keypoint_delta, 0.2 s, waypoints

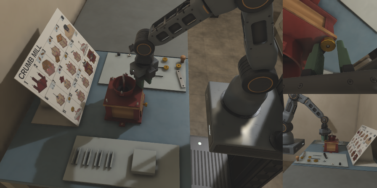R 19 659 619, 0 100 1, 78 0 62, 28. Base. Camera 782, 1 77 64, 100 -2 0

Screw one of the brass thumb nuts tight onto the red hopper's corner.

R494500510501500499501500499 B500500500
